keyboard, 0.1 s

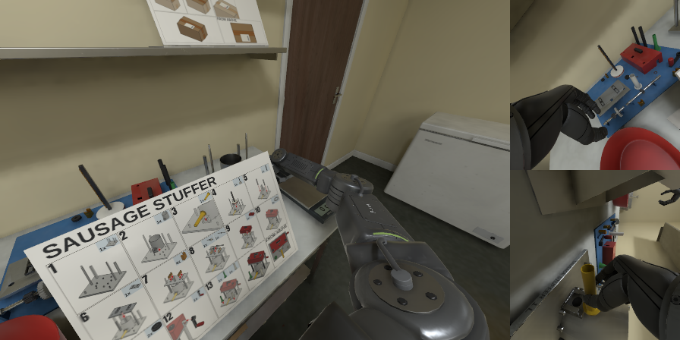R -41 498 617, -46 70 54, -76 1 -65, 7, tips 12 26 105, 13 53 105, 5 38 53, -9 36 47, -18 35 43. L -478 272 100, 0 100 0, 60 0 -80, 24, tips 13 -21 104, 18 -57 105, 3 -58 105, -10 -58 102, -23 -60 92. Base. Head -37 35. Camera 581, 0 58 82, 100 0 0

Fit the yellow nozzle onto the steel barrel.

R> f2 w1 x7 L> x1
